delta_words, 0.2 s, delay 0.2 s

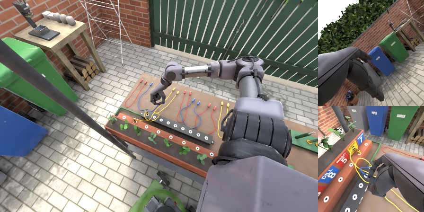R 1 645 377, 17 79 -59, -91 35 21, 0, tips 14 39 108, 21 53 110, 5 45 63, -12 43 55, -28 40 51. L -374 644 -237, -50 83 24, 66 54 -52, 96, tips 15 12 123, 26 -105 124, 5 -106 125, -16 -106 122, -40 -102 103. Base. Head -63 60. Camera 782, 0 87 50, 100 0 0

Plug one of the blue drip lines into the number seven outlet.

R right 12 down 33 near 54 tipnear 22 cw 8 tipleft 9t502509496i499491494m500500501r500500500l500500500 L near 1 tipaway 0 E500500
